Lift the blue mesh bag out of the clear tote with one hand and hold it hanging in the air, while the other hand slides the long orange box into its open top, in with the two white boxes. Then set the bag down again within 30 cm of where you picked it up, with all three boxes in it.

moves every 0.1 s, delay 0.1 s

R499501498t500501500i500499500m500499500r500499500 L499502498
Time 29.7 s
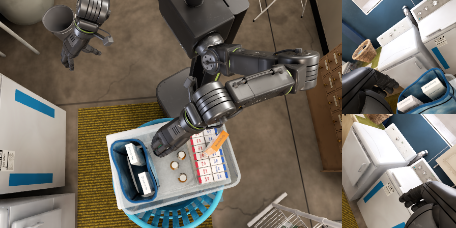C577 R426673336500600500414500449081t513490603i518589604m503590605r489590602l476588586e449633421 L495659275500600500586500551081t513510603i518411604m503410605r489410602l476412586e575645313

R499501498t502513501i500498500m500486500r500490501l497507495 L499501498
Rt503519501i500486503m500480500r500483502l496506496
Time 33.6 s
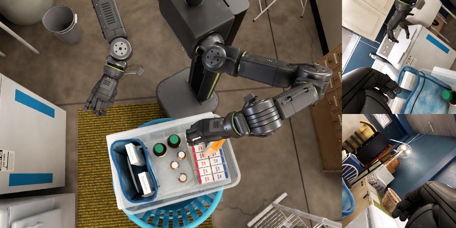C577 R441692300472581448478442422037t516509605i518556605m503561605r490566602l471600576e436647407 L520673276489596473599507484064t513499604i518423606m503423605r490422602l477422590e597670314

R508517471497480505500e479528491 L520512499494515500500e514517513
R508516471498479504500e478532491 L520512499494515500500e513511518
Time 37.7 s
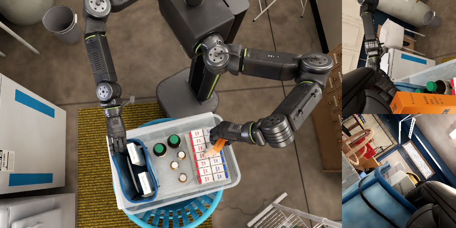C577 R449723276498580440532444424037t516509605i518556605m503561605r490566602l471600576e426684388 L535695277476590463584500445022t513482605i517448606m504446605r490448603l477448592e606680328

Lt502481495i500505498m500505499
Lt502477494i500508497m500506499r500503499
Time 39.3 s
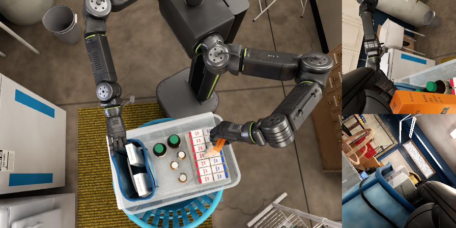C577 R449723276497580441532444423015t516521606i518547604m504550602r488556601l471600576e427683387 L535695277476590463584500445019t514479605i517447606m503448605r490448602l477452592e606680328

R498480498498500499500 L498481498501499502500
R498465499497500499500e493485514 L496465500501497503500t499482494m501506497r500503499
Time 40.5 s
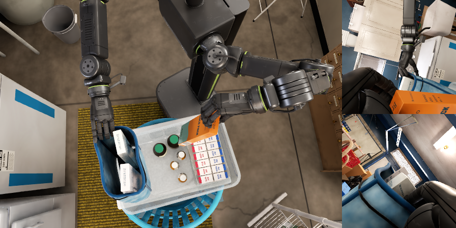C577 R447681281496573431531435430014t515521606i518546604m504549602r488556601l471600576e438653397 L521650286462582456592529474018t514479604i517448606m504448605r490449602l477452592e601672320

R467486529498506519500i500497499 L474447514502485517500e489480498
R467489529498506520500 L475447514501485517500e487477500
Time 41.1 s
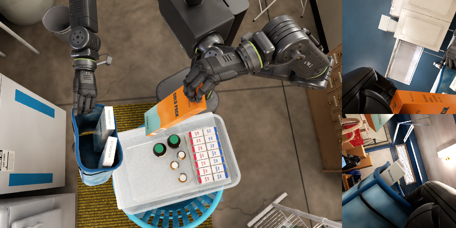C577 R431673296468565431543445429013t515521606i519544604m504549602r488556601l471600576e429650414 L508623293455572447585552498018t514479604i517448606m504448605r490449602l477452592e592659318

R493500502500501503500e497498514 L454471497500493510500e472473497
Re497500510 L452481492500496508500t498482495e471477493
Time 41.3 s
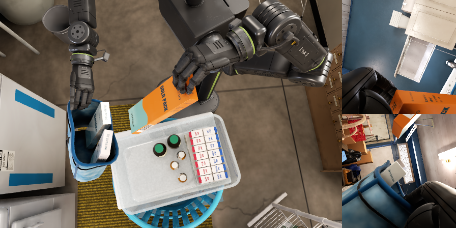C577 R427672300461561431546448428013t515521606i519544603m504549602r488556601l471600576e428650417 L500613295453568444580560505018t514479604i517448606m504448605r490449602l477452592e587653318

L452488489500498506500e471481490
L458493489499500505500e476485493
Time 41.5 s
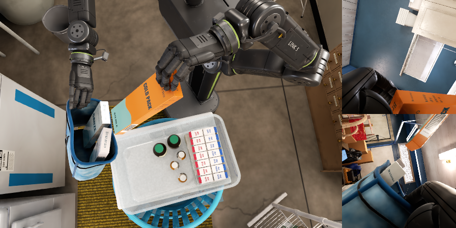C577 R427672300461561431546448428013t515521606i518544603m504549602r488556601l471600576e428650417 L492609294451566442577564508019t513479604i517448606m504448605r490449602l477452592e582648316

L467496491e482490495
L481498494e491494499
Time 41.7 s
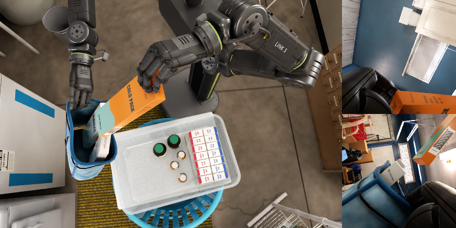C577 R427672300461561431546448428013t515521606i518544603m504549602r488556601l471600576e428649417 L484607292450564442575566508019t513479604i517448606m504448605r490449602l477452592e576645314

Le497498501
hold
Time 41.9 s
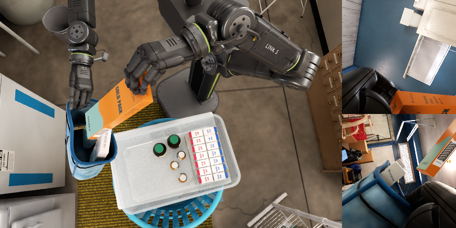C577 R427672300461561431546448428013t515521606i518544603m504549602r488556601l471600576e428649417 L480607292449564442574566508019t513479604i517448606m504448605r490449602l477452592e573644313

hold
hold
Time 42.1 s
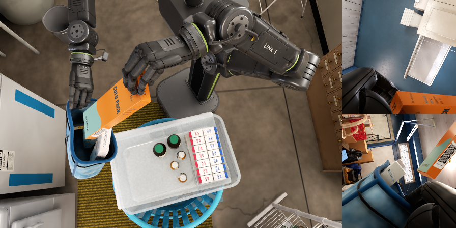C577 R427672300461561431546448428012t515521606i518544603m504549602r488556601l471600576e429649417 L479606292449563442574567507019t513479604i517448606m504448605r490449602l477452592e573644312

hold
hold
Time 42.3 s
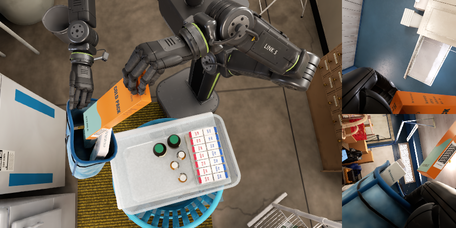C577 R427672300461561431546448428012t515522606i518544603m504549602r488556601l471600576e429649417 L479606291449563442574567507019t513479604i517448606m504448605r490449602l477452592e573644312

L493508498500500499500
L486515499500499498500t500481495i500509497e498498500
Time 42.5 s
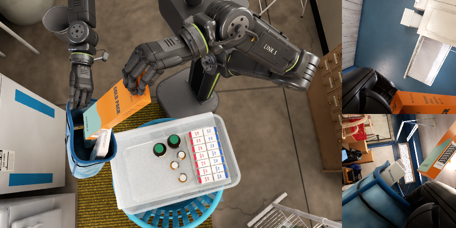C577 R427672300461561431546448428012t515522606i518544603m504549602r488556601l471600576e429649417 L479606291449563442574567507019t513479604i517448606m504448605r490449602l477452592e573644312

L477523498501499496500e493498496
L472527497501499495500e490496496
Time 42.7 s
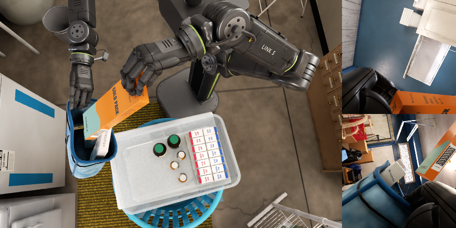C577 R427672300461561431546448428012t515522606i518544603m504549602r488556601l471600576e429649417 L477608291450563441575566508019t513479604i517448606m504448605r490449602l477452592e572644312

L466532493502500493500e487494497
L463535491501500493500e482494493
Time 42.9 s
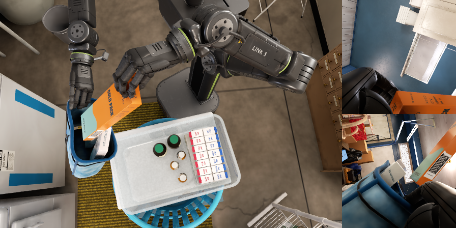C577 R427672300461561431546448428012t515522606i518544603m504549602r488556601l471600576e429649417 L473613291452565441576564509019t513479605i518448606m504448605r490449602l477452592e570644310

L461538489502500492500e479494492
L460540488502499492500e476496489
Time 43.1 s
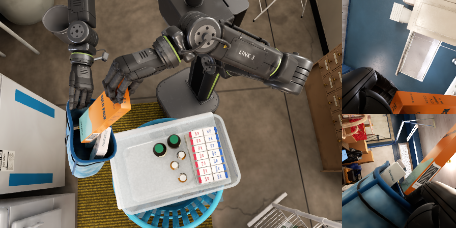C577 R427672300461561431546448428012t515522606i518544603m504549602r488556601l471600576e428649417 L466619290455568442579560509019t513479605i518448606m504448605r490449602l477452592e567643308

L462542487502500493500e477498488
L464545488501500494500e480499490
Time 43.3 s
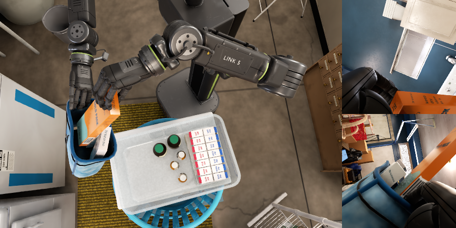C577 R427672300461561431546448428012t515522606i518544603m504549602r488556601l471600576e428649417 L460625288459571443582556510019t513479605i518448606m504448605r490449602l477452592e562642306

L468547488501500495500
L471549489501500496500t501481495e484503491
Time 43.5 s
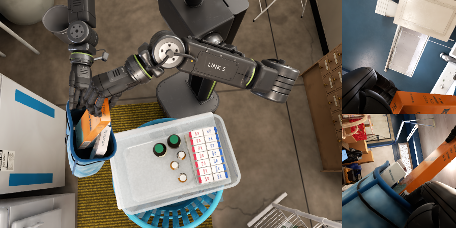C577 R427672300461561431546448428012t515522606i518544603m504549602r488556601l471600576e428649417 L453633287462573443584553511019t513479605i518448606m504448605r490449602l477452592e557642303

L472549489501500497500e483506487
L472548489501500497500e482505488
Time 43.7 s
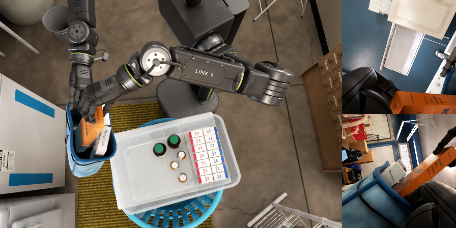C577 R427672300461561431546448428012t515522606i518544603m504549602r488556601l471600576e428649417 L448641285464574443586550511019t513479605i518448606m504448605r490449602l477452592e554643301

L476542490501500497500
L480535491
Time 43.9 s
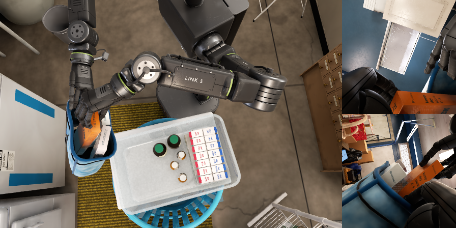C577 R427672300461561431546448428012t515522606i518544603m504549602r488556601l471600576e428649417 L443650283466575444587549512019t513479605i518448606m504448605r490449602l477452592e550644298

L485528493500500498500
L488522495e491503496
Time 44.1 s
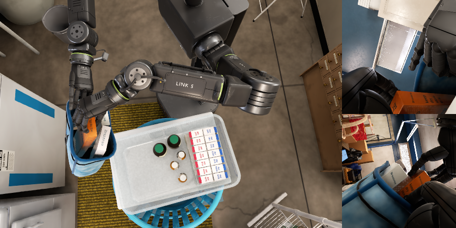C577 R427672300461561431546448428012t515522606i518544603m504549602r488556601l471600576e428649417 L439656282467576444588547512019t513479605i518448606m504448605r490449602l477452592e547645297

L490519496500500499500e491506492
L491517495501500499500e493506493
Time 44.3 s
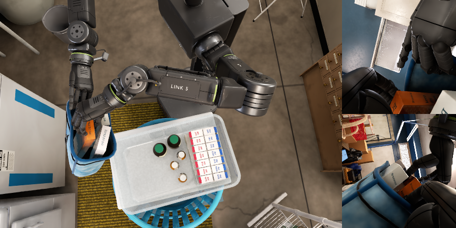C577 R427672300461561431546448428012t515522606i518544603m504549602r488556601l471600576e428649417 L437660281468576444588546512019t513479605i518448606m504448605r490449602l477452592e545645296

L493512495e496502497
hold
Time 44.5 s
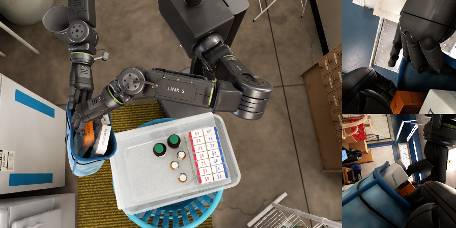C577 R427672300461561431546448428012t515522606i518544603m504549602r488556601l471600576e428649417 L436663281468576444588546512019t513479605i518448606m504448605r490449602l477452592e543647294

hold
hold
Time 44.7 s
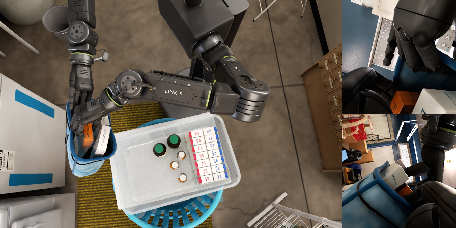C577 R427672300461561431546448428012t515522606i518544603m504549602r488556601l471600576e428649417 L435665280469577444588545512019t513479605i518448606m504448605r490449602l477452592e542647293

hold
hold
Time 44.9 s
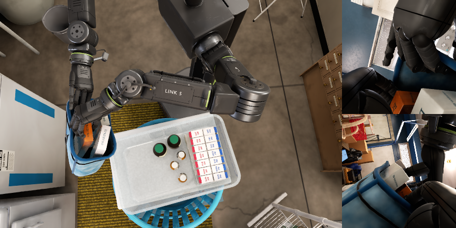C577 R427672300461561431546448428012t515522606i518544603m504549602r488556601l471600576e428649417 L435665280469577444588545512019t513479605i518448606m504448605r490449602l477452592e542647293

Lt500490498i500505499m500503499r500502499
L500502497t499500500i500501500m500501500r500501500
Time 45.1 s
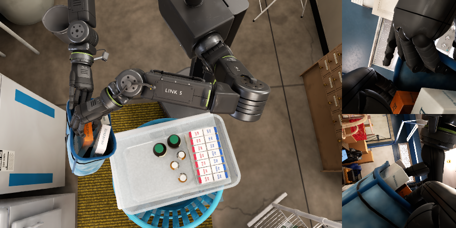C577 R427672300461561431546448428012t515522606i518544603m504549602r488556601l471600576e428649417 L435665281469577444588545512019t513479605i518448606m504448605r490449602l477452592e542647293

Lt500501500i500499500m500499500r500499500l500499500
Lt500501500i500498500m500498500r500498500l500498500
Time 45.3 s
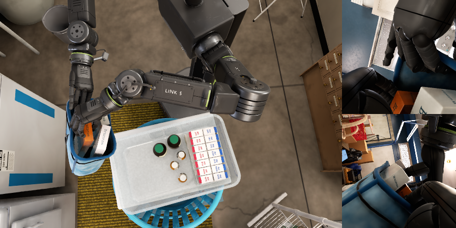C577 R427672300461561431546448428012t515522606i518544603m504549602r488556601l471600576e428649417 L435665280469577444588545512020t513480605i518448606m504448605r490449602l477452592e543647293

Lt500501500i500497500m500497500r500497500l500497500
Lt500502500i500497500m500497500r500497500l500496500
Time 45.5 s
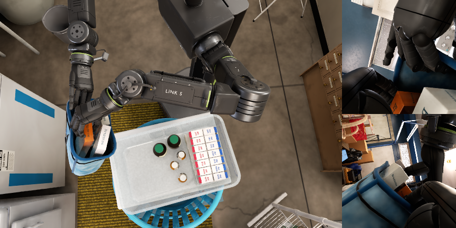C577 R427672300461561431546448428012t515522606i518544603m504549602r488556601l471600576e428649417 L435665280469577444588545512023t513482605i518446606m504447605r490447603l477451592e543647293

Lt500504499i500493499m500494500r500492500l500492500
R499500497 Lt500503499m500494500l500490500
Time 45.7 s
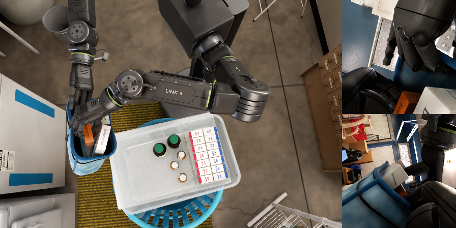C577 R427672300461561431546448428012t515522606i518544603m504549602r488557601l471600576e428649417 L435665280469577444588545512025t513483605i518445606m504445605r490445603l477449592e543647293

R499500497499500500500 Lt499501500l500491500
Lt499501500i500495500m499498500l500494500
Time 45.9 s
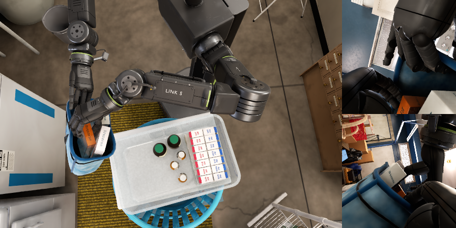C577 R427672300461561431546448428012t515522606i519544603m504549602r488556601l471600576e428649417 L435665280469577444588545512029t513484604i518443605m504441605r489440603l477443592e543647293

Li500495501
Li500494501
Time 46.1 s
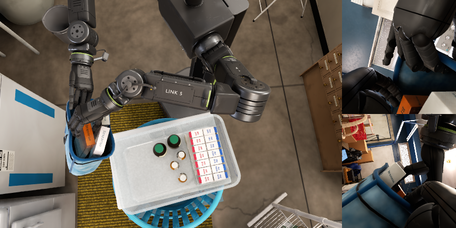C577 R427672300461561431546448428012t515522606i519544603m504549602r488556601l471600576e428650417 L435665280469577444588545512030t513483605i518442605m504439605r489439603l477438592e543647293

L501497499
L505490500
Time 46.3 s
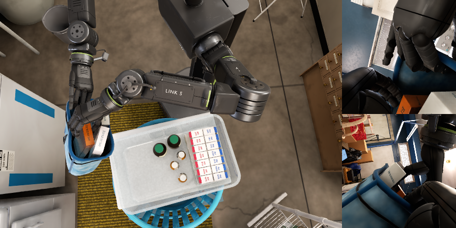C577 R427672300461561431546448428012t515522606i519544603m504549602r488556601l471600576e428650417 L435665280469577444588545512030t512483604i518441605m503439605r489438603l476437592e543647293

L510480502t500503500i499495500
L516470504t500502500
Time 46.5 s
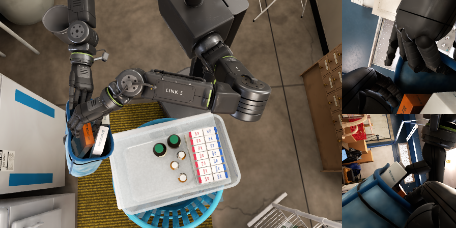C577 R427672300461561431546448428012t515522606i519544603m504549602r488556601l471600576e428650417 L436663281469577444588545512032t513483604i518439605m503439605r489438603l476437592e543647294

R502501495500499498500 L522465505t500499500i500501500
R507502490500498494500 L529465505t500498500i501503500
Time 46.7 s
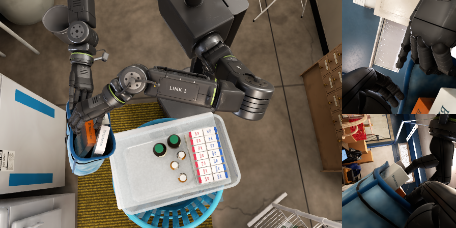C577 R427672300461561431546448428012t515522606i518544603m504549602r488557601l471600576e428650417 L437660281469577444588545512035t512485604i517436605m503439605r489438603l476437592e545646295

R513505482501496490500 L536472503
R520507474501494485500 L544480499
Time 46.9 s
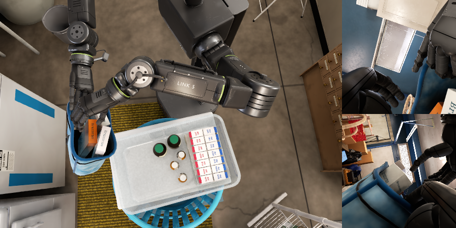C577 R427672299462562431546448428012t515522606i518544603m504549602r488557601l471600576e429649416 L441653283468577444588545512034t512484604i517437605m503439605r489438603l476437592e549646296

R523508469502493482500 L550488496t500499500i500501500
R525509466502493480500 L553493495
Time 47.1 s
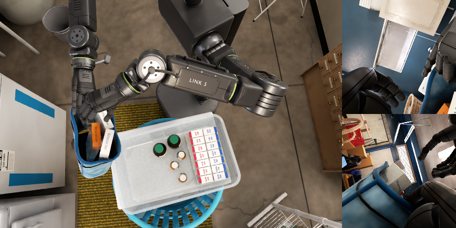C577 R430673297468564431544445429012t515522606i518544603m504549602r488557601l471600576e431649412 L448648284468577444588545512032t513483604i518438605m503439605r489438603l476437592e554648296

R526509466502492479500 L552496496
R526509466501492479500e512508474 L550497497
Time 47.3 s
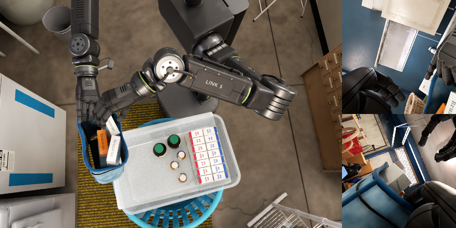C577 R437675290481570431540441430012t515522606i519544603m504549602r488557601l471600576e436648406 L460645283468577444588546512031t513483604i518439605m503439605r489438603l476437592e561652295

R522517469502493481500e499518477 L544497498
R517530473503495485500e485529482 L534498498e522517501
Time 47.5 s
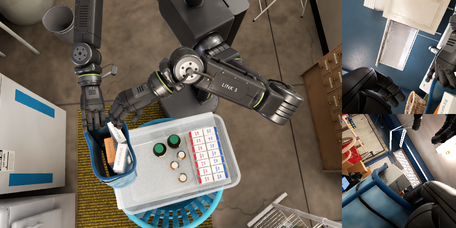C577 R442677284494572431535437431012t514522606i519544603m504549602r488556601l471600576e440649400 L469644283468576444588546512031t513483604i518439605m503439605r489438603l476437592e567657293

R511544480503497490500e475536488 L522499497e516508504
R505553486503498496500e470539493
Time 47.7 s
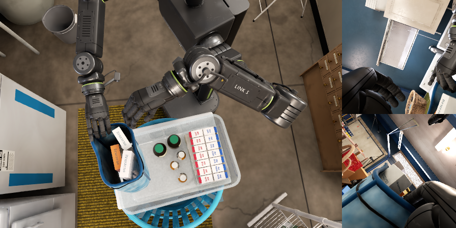C577 R446679281502574432532436431012t514522606i519544603m504549602r488556601l471600576e440653395 L475644283468576444588546512031t513482604i518439605m503439605r489438603l476437592e571661293

R501558490503499499500e472538496
R500560492504500501500e475538496
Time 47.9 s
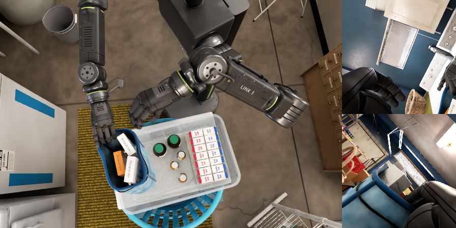C577 R448690278507575435530436429012t514522606i519544604m504549602r488556601l471600576e436660392 L479643283468577444588546512031t513482604i518439605m503439605r489438603l476437592e573662293

R501558493504500501500e480536496
R501552493504500501500e484533497 L500502498
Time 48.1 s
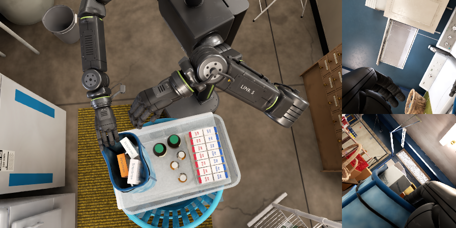C577 R448698277507576436531437429012t514522606i519545604m504549602r488556601l471600576e432667390 L479643283468577444588545512031t513482604i518439605m503439605r489438603l476437592e573662293

R500542494503500501500i500497499e487527499
R499532495e489520501
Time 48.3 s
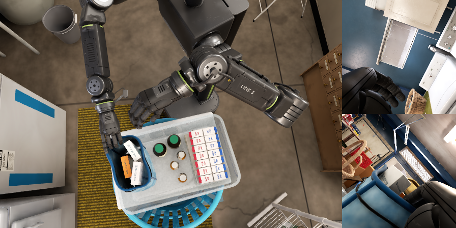C577 R449710276506579439531440426012t514522606i519545604m504549602r488556600l471600576e431673388 L479643283469577444588545512031t513482604i518439605m503439605r489438603l476437592e573662293

R499524497501500500500e489516503
R499521498501500500500e489515504
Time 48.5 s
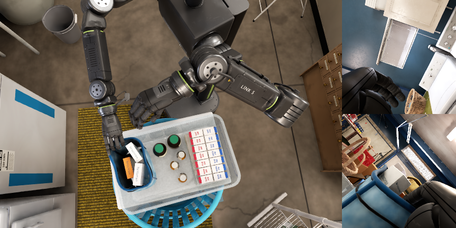C577 R449716276506579440532441426012t514522606i519544604m504549602r488556600l471600576e430676387 L479643283469577444588545512031t513482604i518439605m503439605r489438603l476437592e573662293

R499516497501500500500t499515497i499497499e490513505
Re491510506
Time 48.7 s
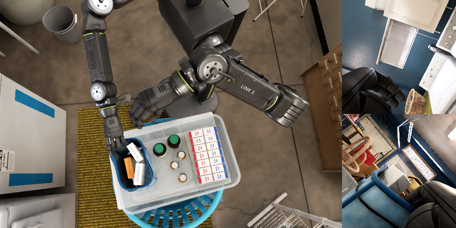C577 R449720276505580440532442425012t514522606i519544603m504549602r488555600l471600576e429678387 L479643283469577444588545512031t513482604i518439605m503439605r489438603l476437592e573662293

hold
hold
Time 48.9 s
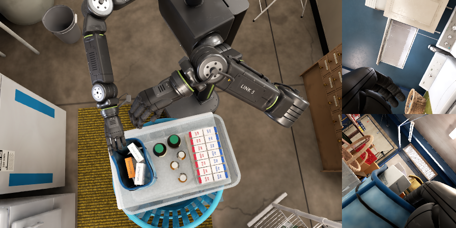C577 R449722276505580441532442425012t514522606i519544603m504549602r488555600l471600576e429680387 L479643283469577444588545512031t513482604i518439605m503439605r489438603l476437592e573662293

R498501497500500499500
hold
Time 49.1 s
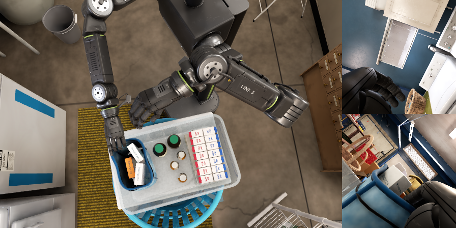C577 R449722276505580441532443425012t514522606i519544603m504549602r488555600l471600576e429680387 L479644283469577444588545512031t513482604i518439605m503439605r489438603l476437592e573662293

hold
Rt497491499i500504500m500504499r500505500
